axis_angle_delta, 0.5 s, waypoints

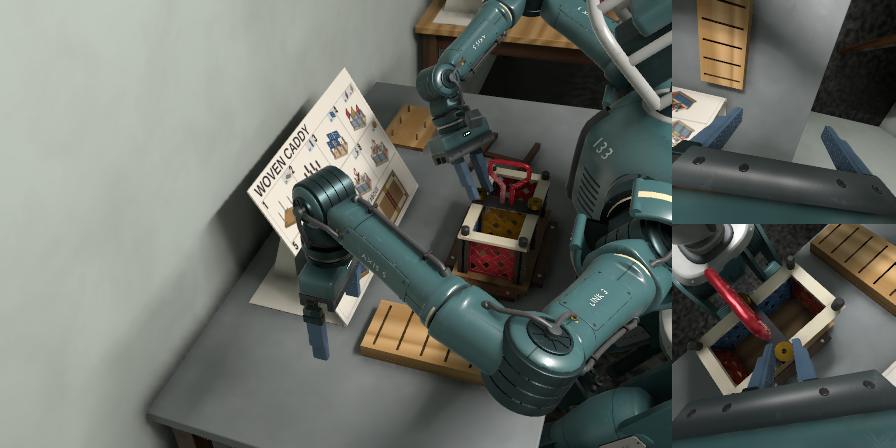R 319 -52 125, -47 30 -83, 53 85 1, 24. L 417 398 214, 0 0 -100, 0 100 0, 110. Base. Camera 116 1028 954, 32 -70 -63, -93 -36 -8

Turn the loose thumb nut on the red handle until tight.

right position: 0.0 -0.1 0.0; rotation: -0.01 0.02 -1.00 13.4; gripper: 0.0
left position: 0.0 0.0 0.0
base: 0.0 0.0 0.0
